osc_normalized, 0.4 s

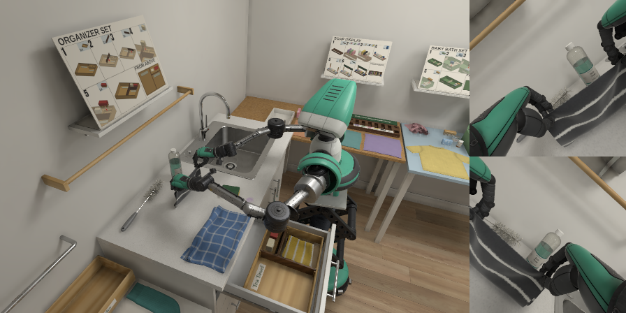R 667 199 254, 46 4 -89, 88 11 46, 0, tips 16 34 125, 24 49 125, 6 50 126, -10 43 56, -22 41 51. L 667 400 254, 44 -7 -90, -89 15 -44, 0, tips 17 -41 123, 24 -56 125, 6 -56 124, -10 -43 56, -22 -42 51. Base. Camera 73 1216 1164, 28 -76 -59, -93 -36 1

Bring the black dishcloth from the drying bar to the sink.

[-0.162, 0.001, -0.142, -0.007, 0.118, -0.001, 1.00, 0.000, 0.000, 0.000, 0.000, 0.000, 0.000, 0.000, 0.000, 0.000, 0.000, 0.000, 0.000, 0.000, 0.000, 0.000, -0.159, 0.000, -0.135, -0.004, 0.118, 0.001, 0.99, 0.000, 0.000, 0.000, 0.000, 0.000, 0.000, 0.000, 0.000, 0.000, 0.000, 0.000, 0.000, 0.000, 0.000, 0.000, 0.000, 0.000, 0.000]
